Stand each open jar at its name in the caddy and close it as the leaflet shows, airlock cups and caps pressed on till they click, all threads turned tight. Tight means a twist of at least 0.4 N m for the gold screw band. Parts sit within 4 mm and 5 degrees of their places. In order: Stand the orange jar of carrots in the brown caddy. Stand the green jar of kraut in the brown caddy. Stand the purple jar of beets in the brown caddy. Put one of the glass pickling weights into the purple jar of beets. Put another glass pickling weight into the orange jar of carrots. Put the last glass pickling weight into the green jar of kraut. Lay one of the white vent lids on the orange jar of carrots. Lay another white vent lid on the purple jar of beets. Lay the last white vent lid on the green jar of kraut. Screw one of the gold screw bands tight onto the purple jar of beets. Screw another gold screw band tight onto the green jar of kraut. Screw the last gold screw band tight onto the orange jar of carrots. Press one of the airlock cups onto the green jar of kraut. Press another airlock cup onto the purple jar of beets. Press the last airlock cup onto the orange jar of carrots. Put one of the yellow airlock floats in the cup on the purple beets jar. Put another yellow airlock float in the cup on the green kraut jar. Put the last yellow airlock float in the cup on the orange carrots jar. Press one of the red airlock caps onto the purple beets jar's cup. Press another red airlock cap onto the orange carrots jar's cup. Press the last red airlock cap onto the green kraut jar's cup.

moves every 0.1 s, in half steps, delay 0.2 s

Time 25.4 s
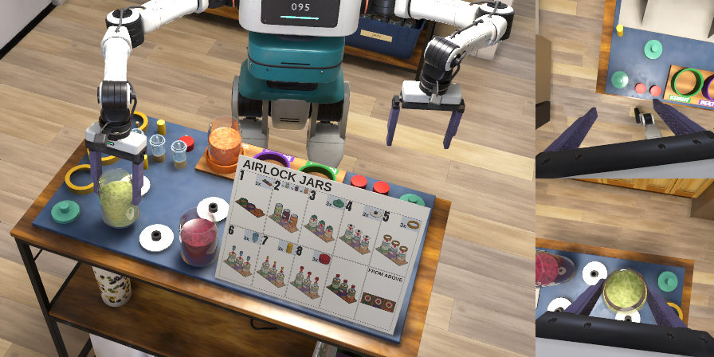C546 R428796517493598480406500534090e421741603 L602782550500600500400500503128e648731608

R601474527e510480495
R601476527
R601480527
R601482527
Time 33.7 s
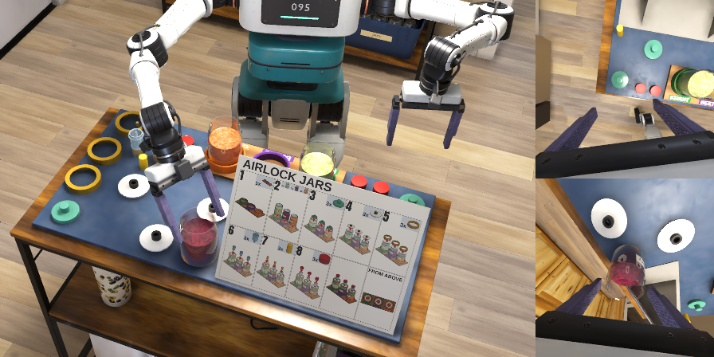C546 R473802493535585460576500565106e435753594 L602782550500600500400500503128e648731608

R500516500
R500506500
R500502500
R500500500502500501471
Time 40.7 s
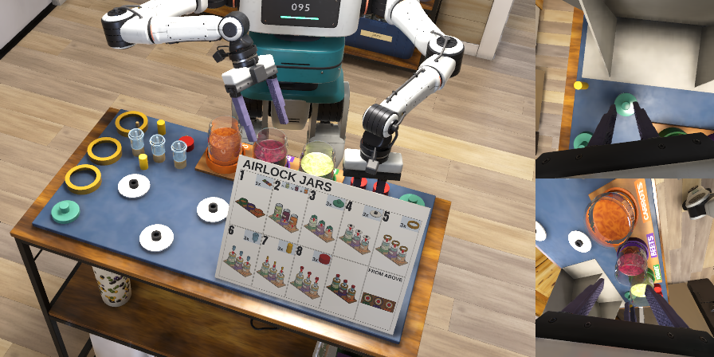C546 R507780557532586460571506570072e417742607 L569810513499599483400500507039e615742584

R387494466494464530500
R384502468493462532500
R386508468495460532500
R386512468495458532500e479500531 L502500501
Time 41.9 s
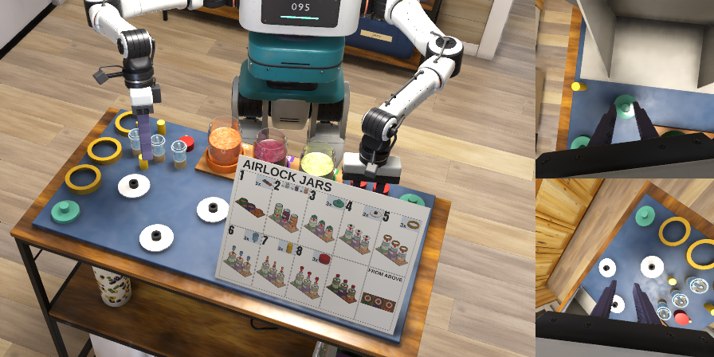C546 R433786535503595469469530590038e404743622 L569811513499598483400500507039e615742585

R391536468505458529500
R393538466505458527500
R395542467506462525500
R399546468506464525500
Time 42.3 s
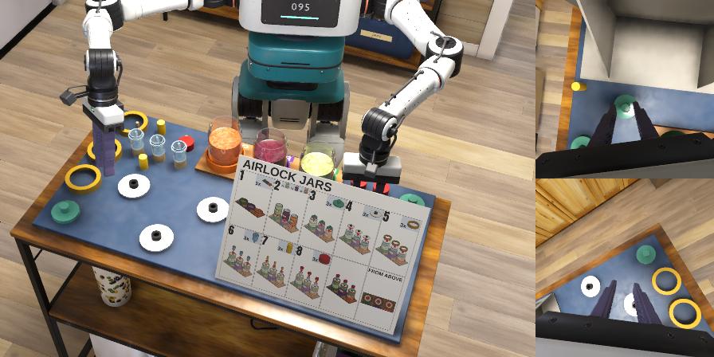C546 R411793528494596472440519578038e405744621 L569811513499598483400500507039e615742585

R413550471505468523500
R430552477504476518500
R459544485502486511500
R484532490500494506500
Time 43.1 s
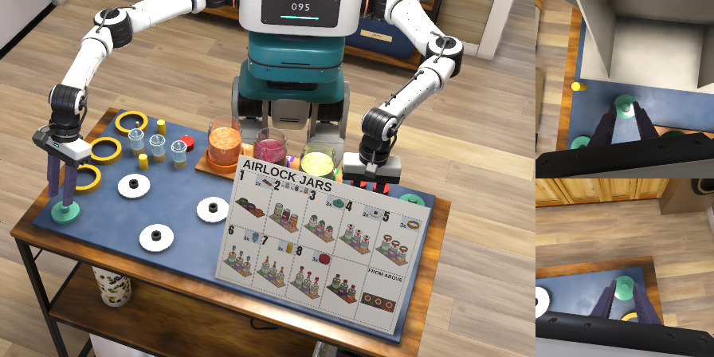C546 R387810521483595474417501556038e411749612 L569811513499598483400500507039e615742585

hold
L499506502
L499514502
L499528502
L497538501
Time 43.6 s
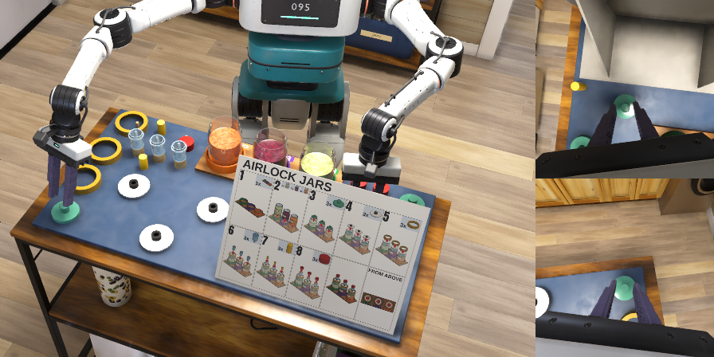C546 R387810521483595474418501557038e411749613 L569812513499598483400500507039e615742585

L498536499
L500526500
L500514500
hold
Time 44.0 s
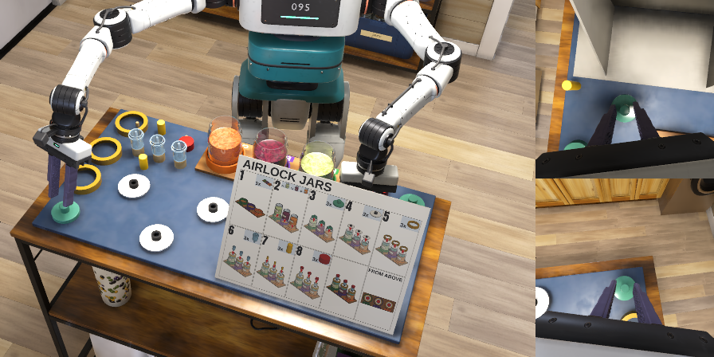C546 R387810521483595474418501557038e411749613 L569819513499599483400500507039e615746584

L500502500
L500500500500500500474
hold
L500500500
hold
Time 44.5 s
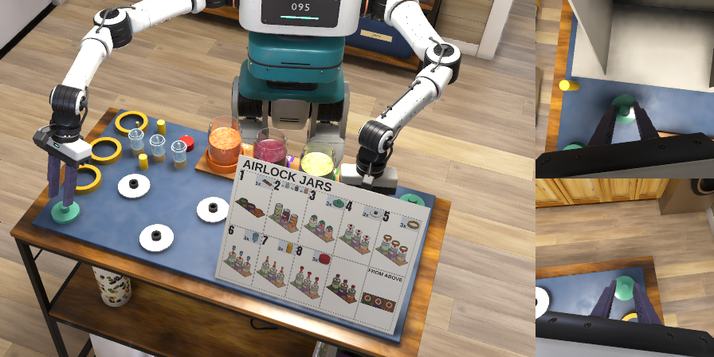C546 R387810521483595474418501557038e411749613 L569820513499598483400500507039e615747584

hold
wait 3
L500494500
L500482500
L498456499
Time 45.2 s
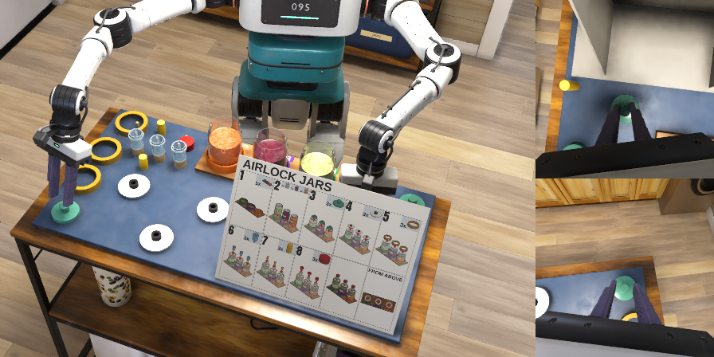C546 R387810521483595474418501557038e411749613 L569820513499598483400500507022e615747584

R500500500 L497432503
L490414509e497456501
L481404517e496446505
L470404525
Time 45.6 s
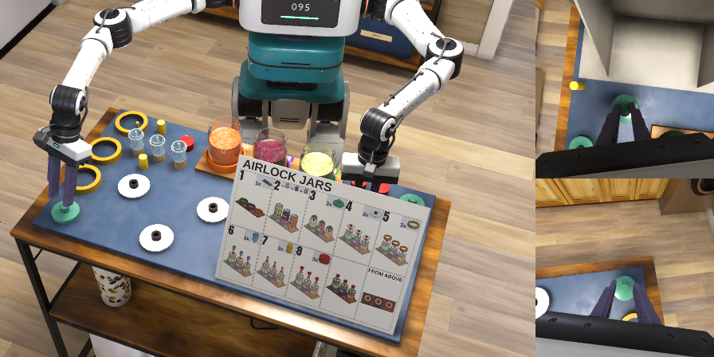C546 R387810521483595474418501557038e411749612 L568806514499598482400500507022e615740585

L461412533
L450424540
L443434548
L434446555
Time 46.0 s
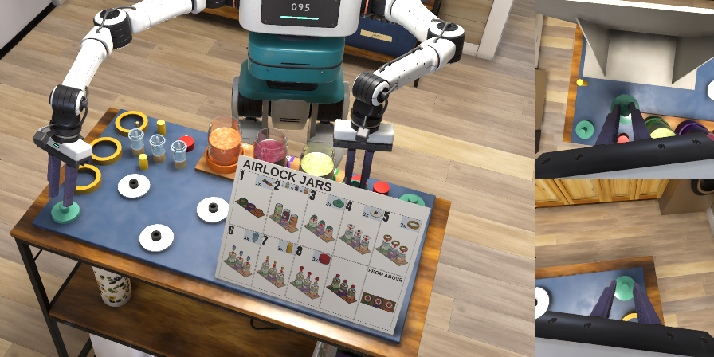C546 R387810521483595474418501557038e411749612 L559787521499598482400500507022e613730586

L430456560e473466503
L427468561
L425478563
L422486564
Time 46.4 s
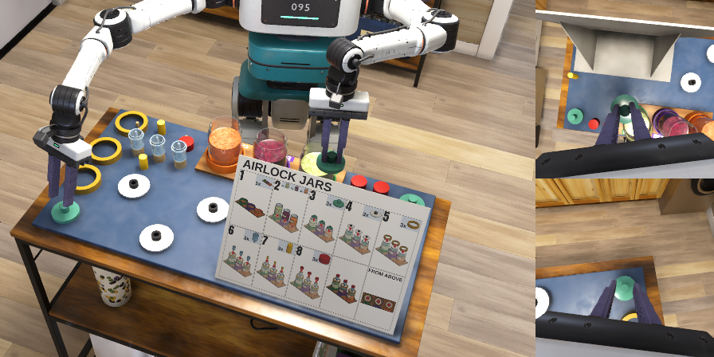C546 R387810521483595474418501557038e411749612 L546778532499598482400500507022e608725586

L422494566
L422502566
L424508564e451488502
L431514558
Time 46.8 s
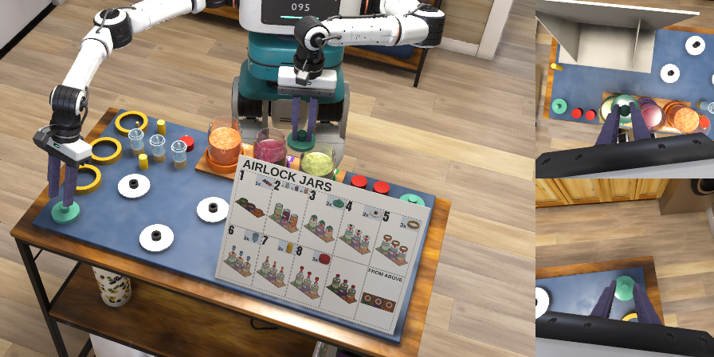C546 R387810521483595474418500557038e411749612 L528775546499598482400500507022e599722585

L440520549
L462524531
L482524515
L496516505
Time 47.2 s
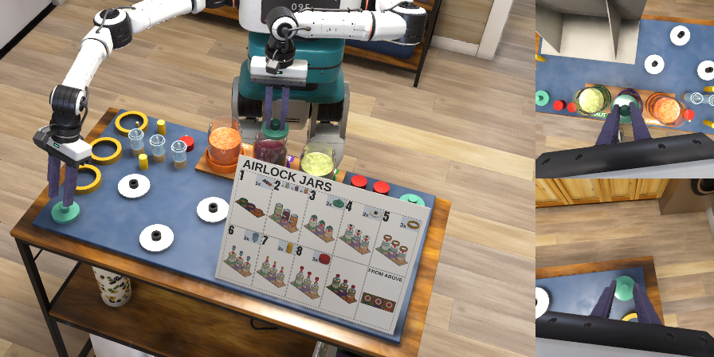C546 R387810521483595474418501557038e411749612 L513780558499598482400501507022e587721585

L499506502
hold
hold
L503506499
L503512499
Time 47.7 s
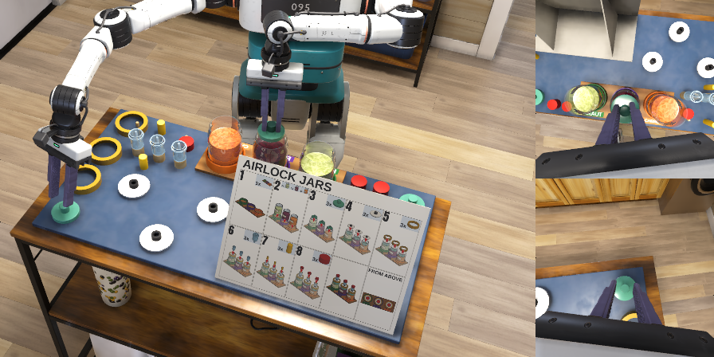C546 R387810521483595474418501557038e411749612 L513782559499598483400500507022e587722585

L503518499
L503522499
L500524500
L500526500
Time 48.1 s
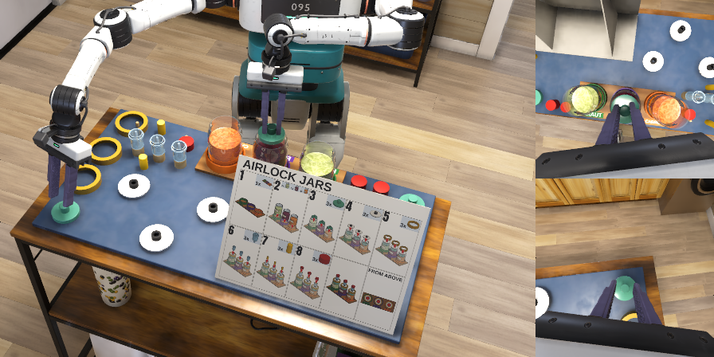C546 R387810521483595474418501557038e411749612 L513785559499598483400500507022e588724584

L500532500
L500536500
L500532500
L500526500e501506498
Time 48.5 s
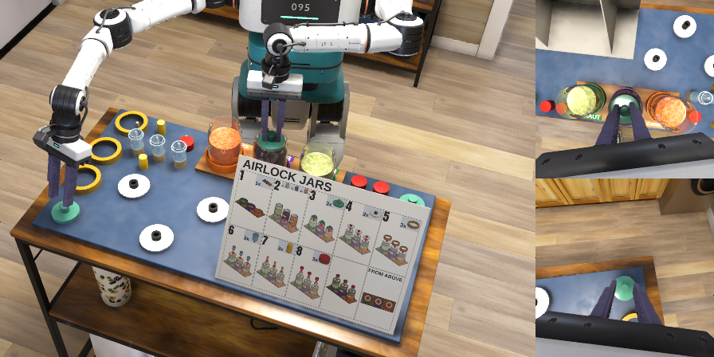C546 R387810521483595474418501557038e411749612 L513792559499598483400500507022e588728583

L500516500
L499506502
hold
L500502500
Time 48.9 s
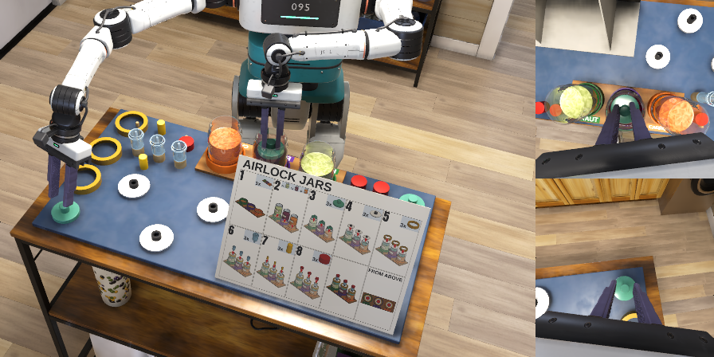C546 R387810521483595474418501557038e411749612 L513797559499598482400500507022e588729583

hold
hold
R500506500 L500502500500500500510
R499512502 L500502500500500500507
R499528504502498501500
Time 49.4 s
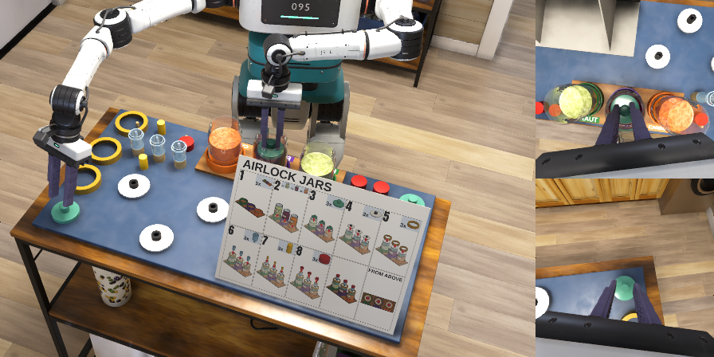C546 R387810521483595474418501557038e411749613 L513797559499598482400500507022e588729583

R499540504
R499536502
R498526499
R500514500
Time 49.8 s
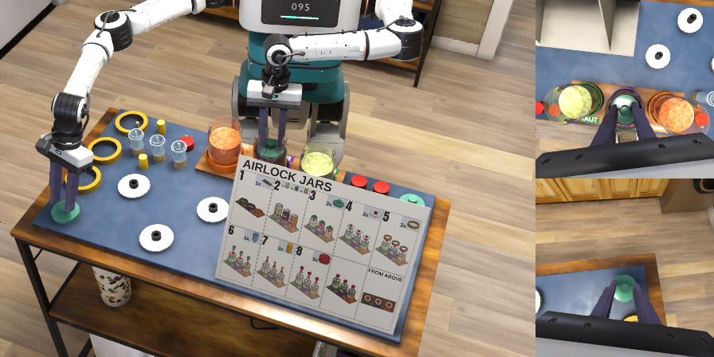C546 R386817521483595474417500556038e411752613 L513797559499598483400500507029e588729583

R500506500
R500502500
hold
R500500500500500500474
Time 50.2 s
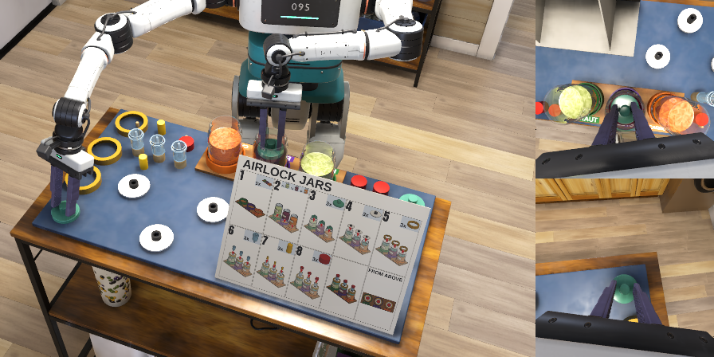C546 R386819521483595474417500556038e411753613 L513797559499598482400500507029e588729583

R500500500
hold
hold
hold
hold
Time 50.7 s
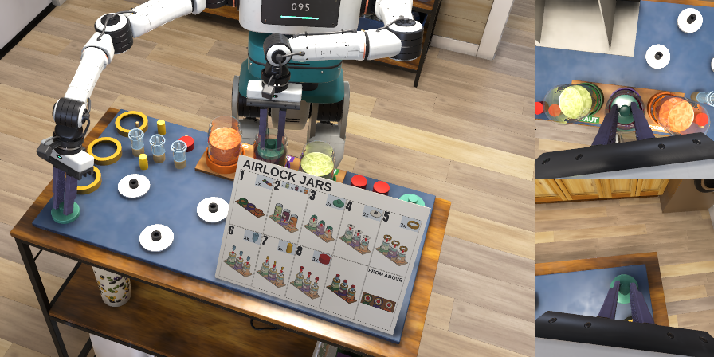C546 R386819521483595474417500556022e411753613 L513797559499598483400500507029e588729583

R500492500 L500492500
R502478501 L500480500
R513452507500498500500 L500458500
R527430514500496500500 L504440499
R549424524500494500500 L527438495502500501500
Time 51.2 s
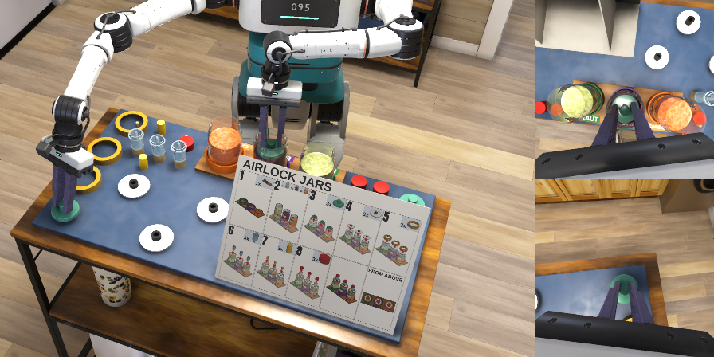C546 R387816522483595475417500556022e411752613 L513794559499598483400500507029e588728583

R569430533501490498500e474470537 L553446487503500499509e523488502
R583438540501486498500 L579466479504500499500e566488506
R588446544501486498500 L598482475506500500500e586490509
R593452543501486498500 L606494471506500500500e585502511
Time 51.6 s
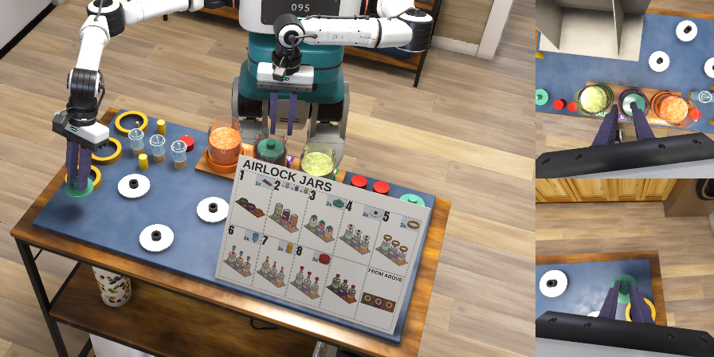C546 R399801528484595473414500550022e406746619 L521782557499599484400500507029e593724584

R595458544503486499500 L606504471507500498500e580514513
R594462546503486499500 L603510473505500498500e577516517
R596464547503486499500 L603512473505500498500e572518519
R596466547501484498500 L603516473507500498500e567520521
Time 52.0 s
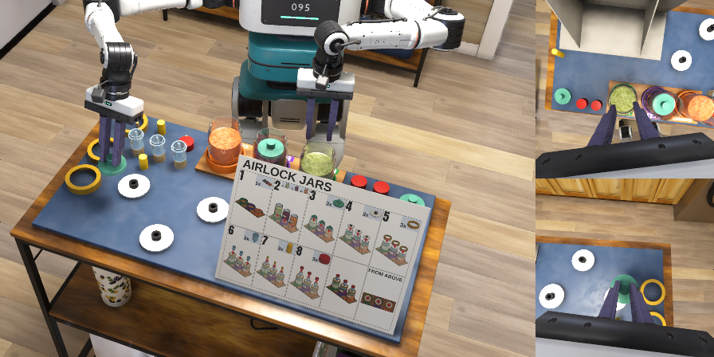C546 R422789539487595471408500540022e402742626 L547781550499599489400499507038e616725588

R598470547501484498500 L603522473507500498500e562520524
R598472547503484499500 L602526475505500498500e557520524
R600474546503484499500 L600528474504500499500e553522525
R602476547501486498500 L599532473504500499500e543522522
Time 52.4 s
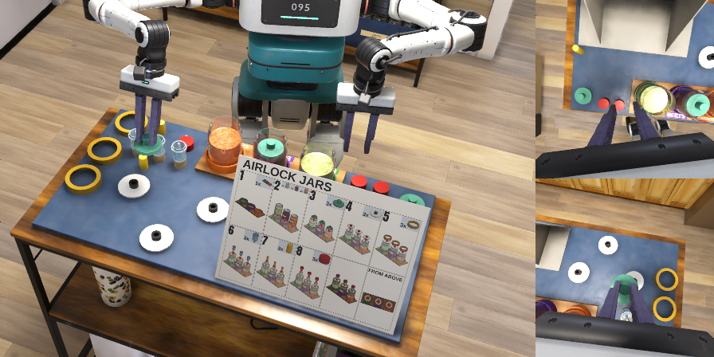C546 R442783549491595470404500529022e403739626 L570786545499600494400500508038e630730593

R602482549501486498500 L596540474505500498500e539524522
R600484548501484498500 L593546476505500498500e533524520
R600486548503484499500 L587554476
R597494545503484499500 L573562479503500499500
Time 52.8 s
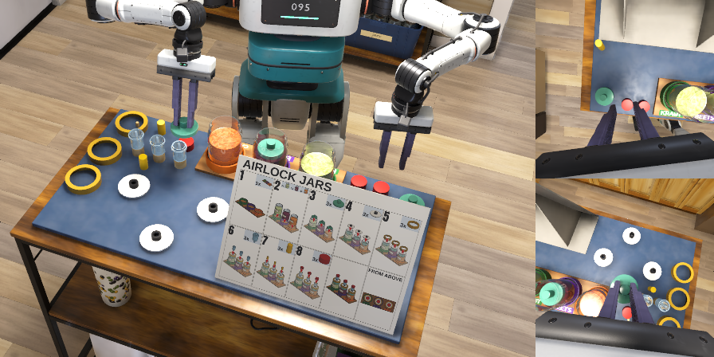C546 R464778560494595469402500518022e407736620 L592795539499600498400500508038e639735598

R588502540500486500500 L556568486503498499500
R558512527501490498500 L531556492
R531520515 L511540498
R511518506501498498500 L500522500
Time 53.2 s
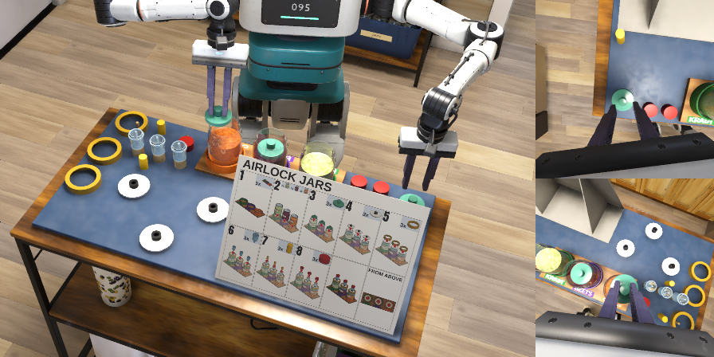C546 R482779569497595469400499508022e414733611 L604808536500600500400500507038e643742600

R503510503 L498510499
hold
hold
hold
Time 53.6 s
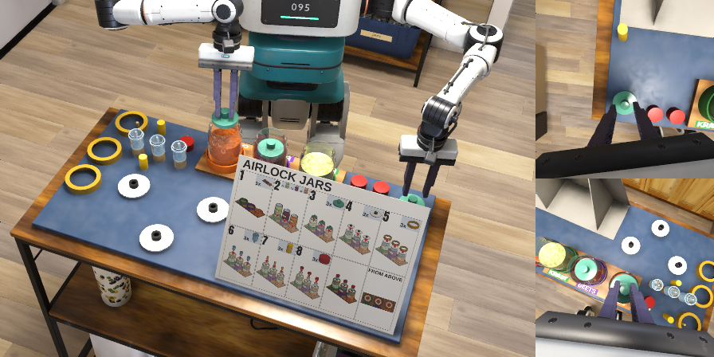C546 R484781570498595469400500507022e414734611 L604811536500600500400500507038e643743600

R501506498
R501512498
R500518500
R500522500
R500524500
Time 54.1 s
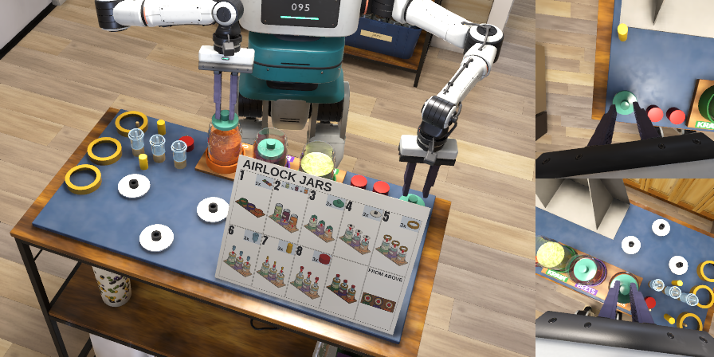C546 R484784569498595469400500507022e414735610 L604811536500600500400500507038e643743600

R500526500
R500532500
R500536500
R499534502
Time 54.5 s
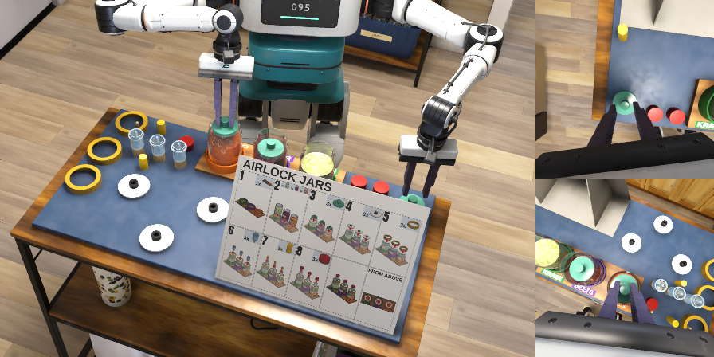C546 R484790569498595469400500507022e414738610 L604811536500600500400500507038e643743600

R499528502
R500516500
R500506500
hold
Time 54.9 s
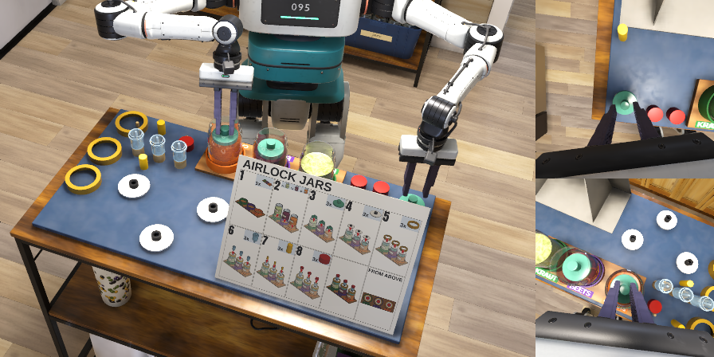C546 R484796569498595469400500507022e413741611 L604811536500600500400500507038e643743600

hold
R500502500502500501510 L500506500
R500502500502500501507 L501514503502502501500
R500502500500500500500 L501528503
L499538502
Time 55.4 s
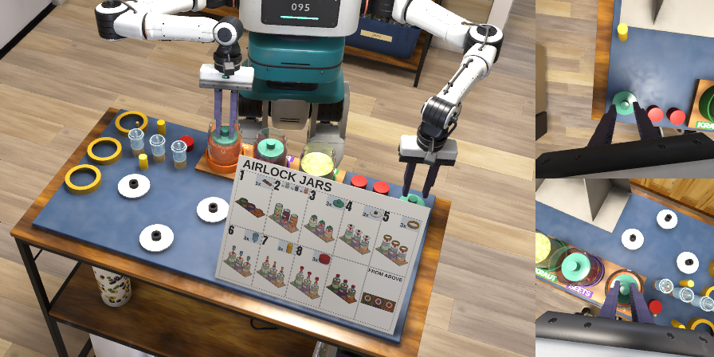C546 R484796569498595469400500507022e413741610 L604813536500600500400500508038e643744600

L500536500e500508500
L500526500
L500514500
hold
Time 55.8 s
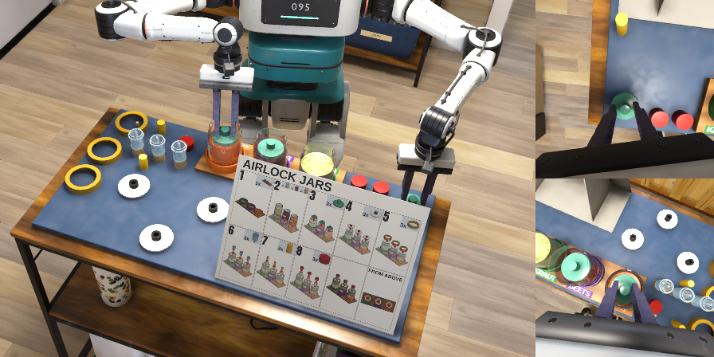C546 R484797569498595469400500507029e413741610 L605820536500600501400500508038e643746600

hold
L500500500500500500474
hold
hold
hold
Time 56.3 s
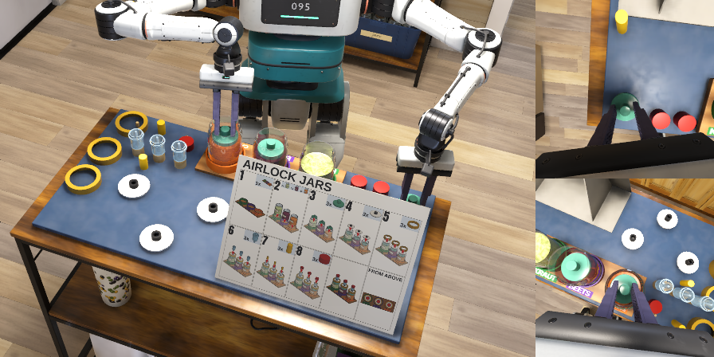C546 R484797569498595469400500507029e413741610 L605821536500600501400500508038e643746600

hold
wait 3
R500492500 L500492500
R500482500 L497478501
R500462500 L491450501
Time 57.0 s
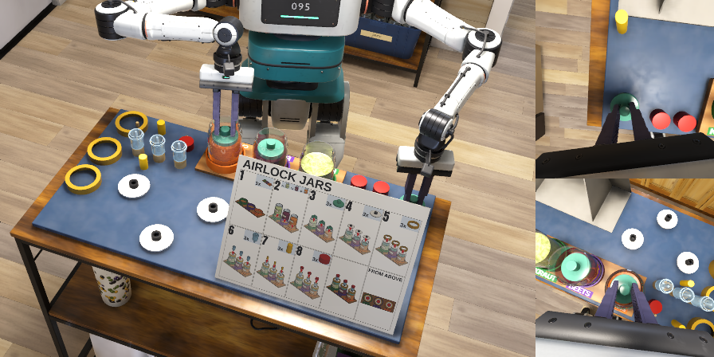C546 R484797569498595469400500507029e413741610 L605821536500600501400500508022e643746600

R498444499 L482426504
R481440493503500499500 L461414509
R461450484506500500509 L442412514e479458488
R435476475511500500500 L428420517
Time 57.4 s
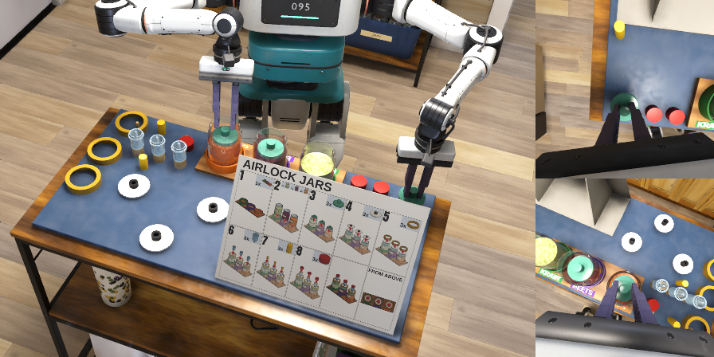C546 R483787569498595469400500507029e413737611 L602808537500600500400500508022e642741600

R416498466513500498500 L419426518
R407516463515500499500 L415434519
R407526463515500501500 L410440519
R411536464513502500500e484512522 L407448522e445466476
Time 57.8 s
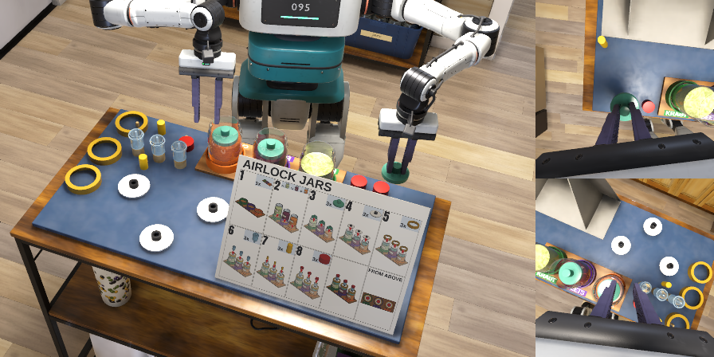C546 R470782564499597477400500507038e409738616 L587793540500600500400500508022e636734596

R413540465511502500500e488510517 L403452523e442464479
R415544466511500500500 L400460524
R416548466513500500500 L399470522
R420554468512500502500 L403488521
